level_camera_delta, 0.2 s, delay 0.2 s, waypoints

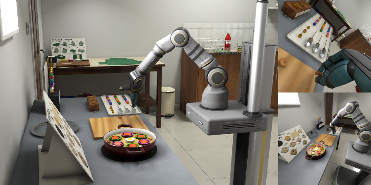R -30 530 1830, -1 100 5, -1 -5 100, 8, tips 13 29 105, 18 50 105, 3 49 106. Base. Camera 1424, 0 24 97, 100 0 0

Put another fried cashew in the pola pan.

R480481399509474501492t501508497i500495499m500497498 B500500500
